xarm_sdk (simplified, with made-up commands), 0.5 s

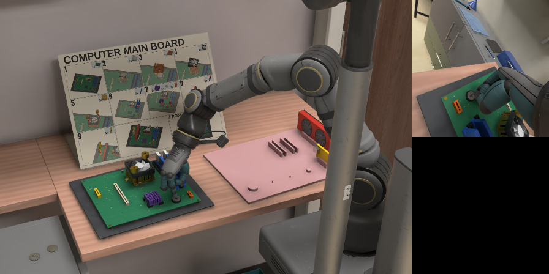R 313 342 909, 0 0 -100, -44 90 0, 0, tips 19 38 68, 14 42 105, 5 36 63. Base. Camera -859 780 1831, 78 -34 -52, -40 -92 1
arm.set_servo_cartesian([313.3, 341.7, 908.7, -179.9, -0.1, -154.0])
arm.set_gripper_position(0)
arm.move_thumb(18.8, 37.9, 68.0)
arm.move_index(14.1, 42.1, 105.1)
arm.move_middle(4.7, 36.5, 63.3)
base.move(0.0, 0.0, 0.0)

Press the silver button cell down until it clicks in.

arm.set_servo_cartesian([312.5, 340.6, 895.7, -179.9, -0.1, -154.0])
arm.move_thumb(18.5, 37.1, 67.4)
arm.move_index(14.3, 40.0, 104.9)
arm.move_middle(4.7, 36.3, 62.9)
base.move(0.0, 0.1, 0.0)
